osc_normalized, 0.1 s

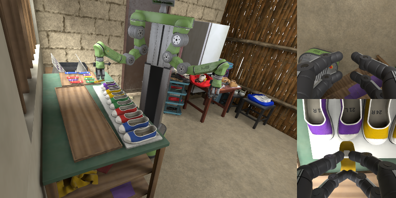R 400 -346 910, -2 0 -100, 64 77 -1, 5, tips 19 -10 146, 18 11 145, -18 6 147, -18 -4 147. L 200 564 930, 0 1 -100, 96 27 0, 12, tips 18 15 147, 18 -14 147, -18 -14 147, -18 14 147. Base. Camera 1498 451 1420, -86 -27 -44, -36 92 13

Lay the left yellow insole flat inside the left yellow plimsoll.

[0.020, 0.167, -0.009, 0.020, 0.020, -0.001, 1.00, 0.000, 0.000, 0.000, 0.000, 0.000, 0.000, 0.000, 0.000, 0.000, 0.000, 0.000, 0.000, 0.000, 0.000, 0.000, 0.000, 0.000, 0.000, 0.80, 0.000, 0.000, 0.000, 0.000, 0.000, 0.000, 0.000, 0.000, 0.000, 0.000, 0.000, 0.000, 0.000, 0.000, 0.000]
